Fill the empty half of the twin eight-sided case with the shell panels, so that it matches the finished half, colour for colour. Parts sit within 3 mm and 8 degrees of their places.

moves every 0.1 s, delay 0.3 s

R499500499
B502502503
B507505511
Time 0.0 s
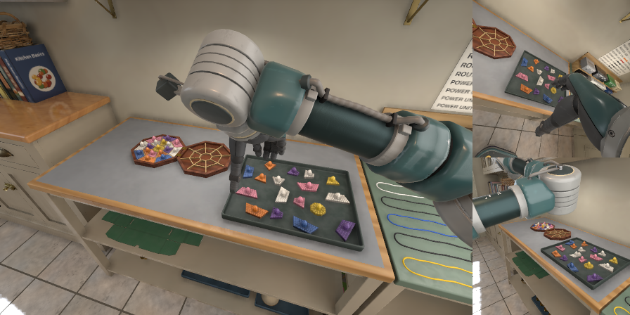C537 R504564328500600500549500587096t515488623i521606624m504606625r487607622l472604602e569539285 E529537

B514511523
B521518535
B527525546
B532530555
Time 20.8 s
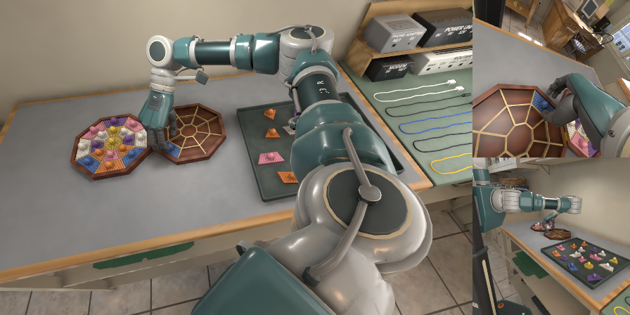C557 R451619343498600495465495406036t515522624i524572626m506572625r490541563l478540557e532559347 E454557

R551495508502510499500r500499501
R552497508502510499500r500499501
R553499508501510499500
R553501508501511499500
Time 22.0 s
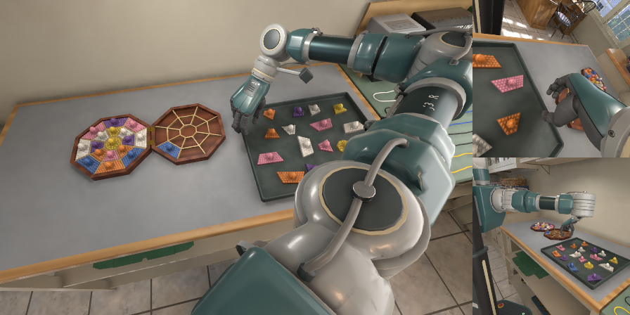C557 R511617354499600500431500428036t515521624i524573626m506572625r490540566l478539559e583550324 E454557

R518503502500504500500
R511502501
R505501500
hold
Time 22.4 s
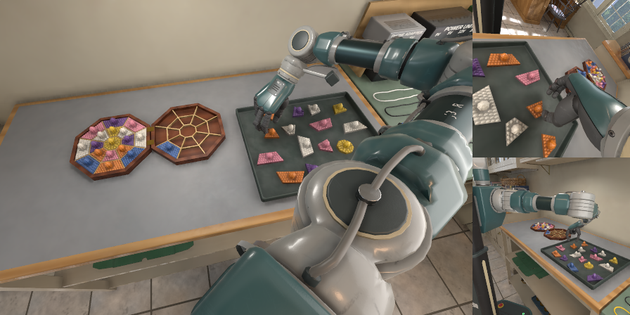C557 R525619356499600500424499435036t515521624i524573626m506572625r490540566l478539559e591548316 E454557

R500499499
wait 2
R500505499t500502500i500496499m500498500
R500511499t500504500i500494499m500495500
R500515499i500494500
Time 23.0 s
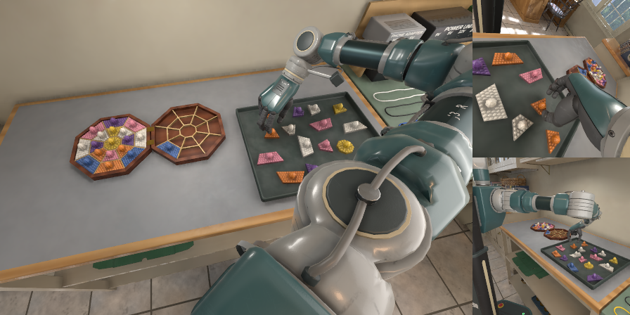C557 R527619357500600500423500436036t515521624i524573626m506572625r490540566l478539559e592548315 E454557

R500514499t500503500m500495500
R500510499t500503500i500496500m500495500
R500506499t500503500i500495500m500495500
Rt500503500i500495500m500495500
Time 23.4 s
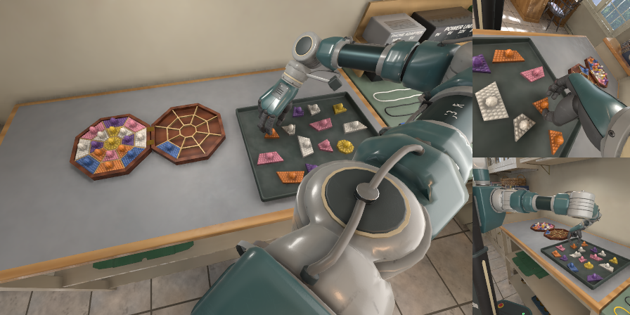C557 R527623356500600500423500436028t515525624i524567625m506568625r490540566l478539559e591548316 E454557

Rt500503500i500495500m500495500
Rt500504500i500495500m500495500
Rt500504500i500495500m500495500
Rt500504500i500495500m500495500
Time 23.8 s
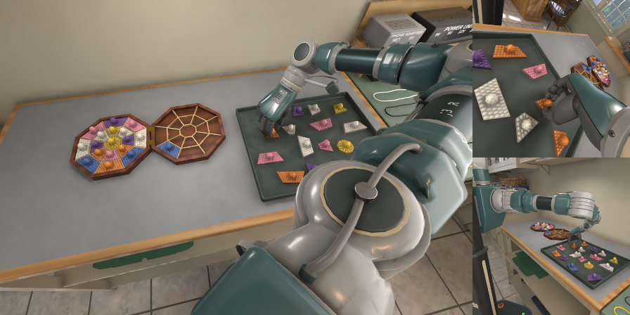C557 R527626357500600500423500436020t515528624i524562625m506563625r490540566l478539559e590548316 E454557

Rt500499500i500494500m500495500
R500499499t500502499i499498499m500499499
R500499499t501510497i498496498m500497497r500500498l501500499
R500498499t501518495i498495497m500495497r500500497l501500497
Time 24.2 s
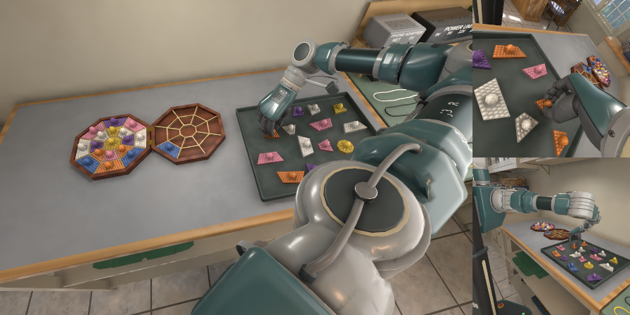C557 R527626357500600500423500436011t515531624i524557626m506557626r490540566l478539559e590548316 E454557

Rt501516496
R500495499t501511497i499495498m500495498r500500497
R500492499i499494498r500500497l500500498
R500487498l500500498
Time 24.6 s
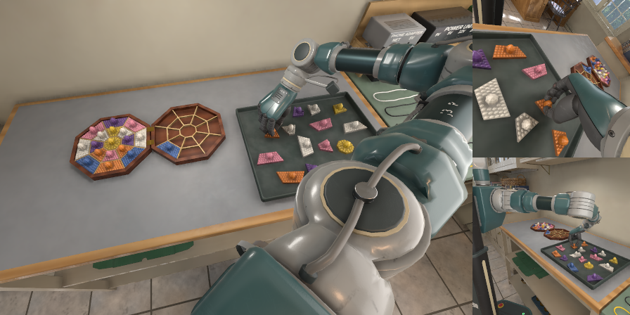C557 R527626357500600500423500436009t515532624i524556625m506556625r490540565l479539558e590548316 E454557

R500484498t500510497r500500497l500501498
R499482499
R499483499500501500500r500501497l500501498
R500487499
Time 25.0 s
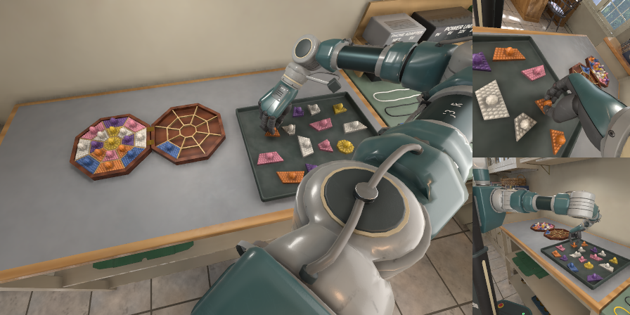C557 R527623357500600500423500436009t516533624i524556625m506557625r490540561l479540555e591548315 E454557

R500492498
Rr500501498l500501498
hold
hold
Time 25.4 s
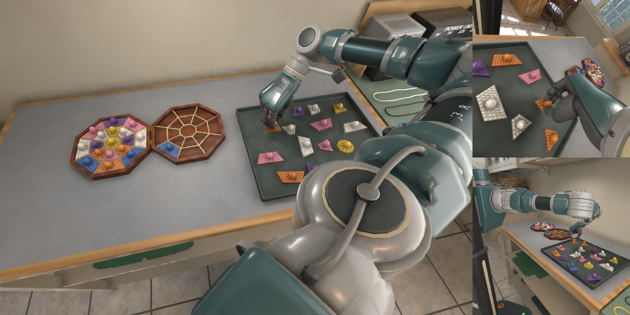C557 R527617357500600500423500437009t516533624i524556625m506557625r490541558l479541553e592548314 E454557

Rr499502499
R499500499
R493499498500501500500
R485497497500503500500
R474496496500505500500
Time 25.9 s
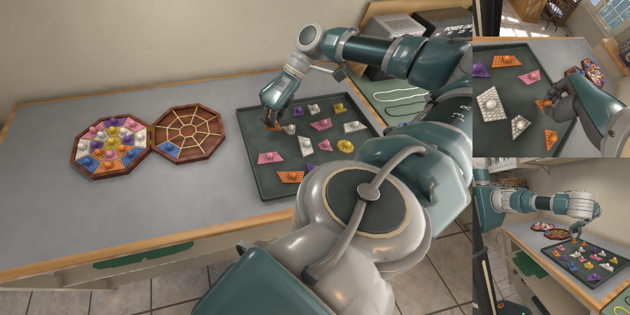C557 R527616357500600500423500437009t516533624i524556625m506557625r490542556l478542551e592547314 E454557

R466495495500506500500
R457495494500508500500
R452494493500509501500
R449495493498510502500
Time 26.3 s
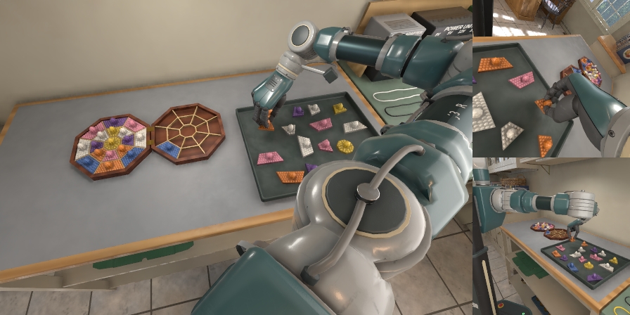C557 R519615356500600500420500440009t516533624i524556625m506557625r490543556l478542551e591548315 E454557

R448496493495510504500t500512496m500494497
R448497494493510505500t501513496i498493498m499493497
R449498494491510506500t501515495i498492497m499492496
R449500494489510507500
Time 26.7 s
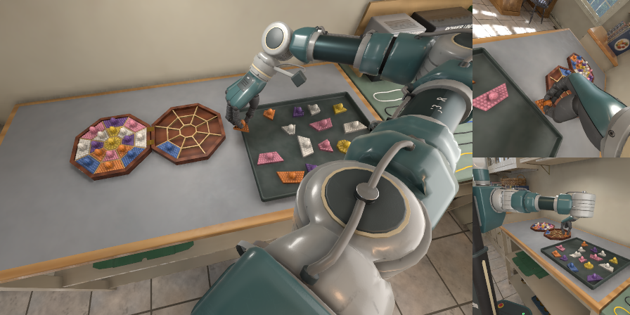C557 R500613354499600497413498451009t516533624i524556625m506557625r490543556l478542551e585549322 E454557

R449502494488510508500
R449504494488510507500m500493497
R451504495489509505500e471506518
R456504495492508504500
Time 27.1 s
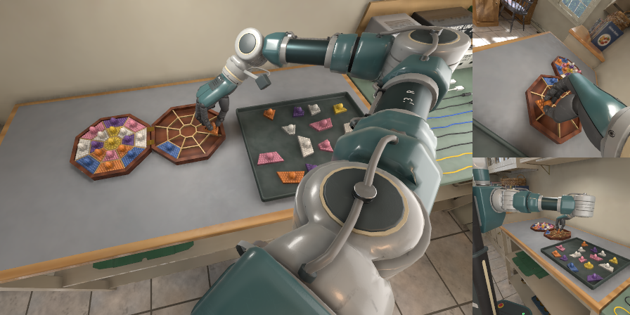C557 R479613351490598484408485465008t516533624i524555625m506556625r490543556l478542551e576552330 E454557

R464503495495507502500
R474503495497505501500
R482501496499504500500t500512496i498494497m500494497
R489500497t500509497i499495498m500495498
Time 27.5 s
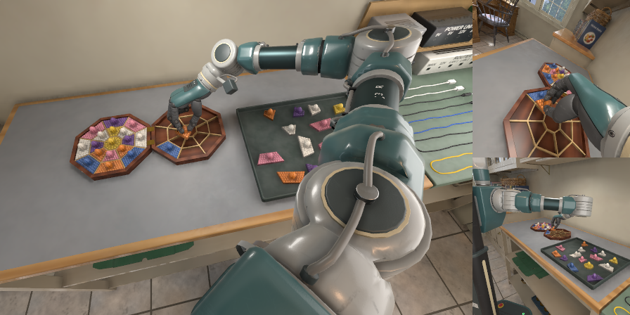C557 R459615349481594472405475479008t516533624i524555625m506557625r490543556l478542551e564555338 E454557

R495500498500501500500
R498500499
hold
hold
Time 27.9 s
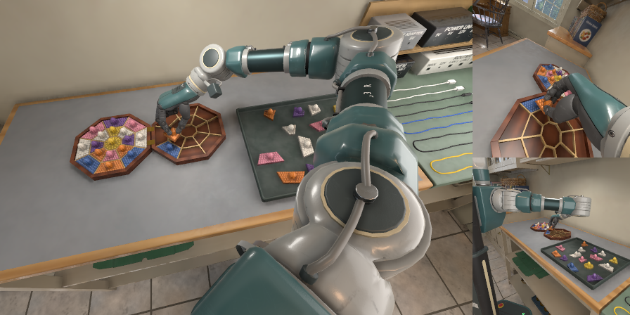C557 R453616348480594471405475484008t515533624i524556625m506557625r490543556l478542551e559556340 E454557

hold
R501507499502498501500
R501515499503497501500
R501518499502497500500
R500515499
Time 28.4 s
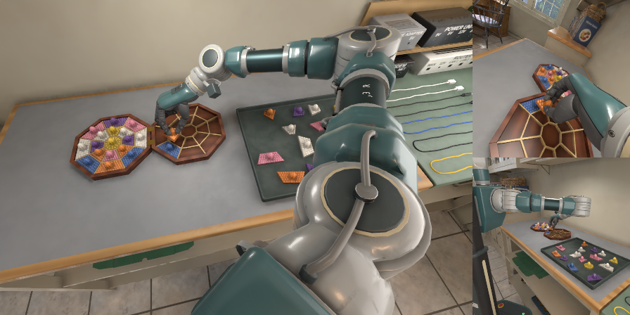C557 R452616348479594471405474484008t516533624i524556625m506557625r490543556l478542551e558556340 E454557

R501511499
R501506500
R502503502
R503501504501500500500
